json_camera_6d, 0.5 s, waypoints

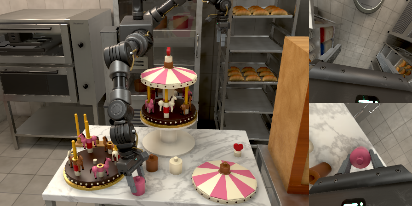R -60 301 1117, 24 93 27, -50 36 -79, 51. L 386 -356 1769, 2 92 40, -1 -40 92, 110. Base. Camera 755, -2 -92 -40
{"right": {"position": [-0.060, 0.301, 1.117], "rotation": [0.831, -0.058, -0.553, -0.500, 0.357, -0.789], "gripper": 0.051}, "left": {"position": [0.386, -0.356, 1.769], "rotation": [-1.000, 0.019, 0.002, -0.006, -0.403, 0.915], "gripper": 0.110}, "base": [0.000, 0.000, 0.000]}

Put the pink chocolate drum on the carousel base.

{"right": {"position": [-0.079, 0.173, 1.075], "rotation": [0.863, -0.081, -0.499, -0.440, 0.366, -0.820], "gripper": 0.048}, "left": {"position": [0.386, -0.356, 1.769], "rotation": [-1.000, 0.020, 0.002, -0.006, -0.403, 0.915], "gripper": 0.110}, "base": [0.000, 0.000, 0.000]}
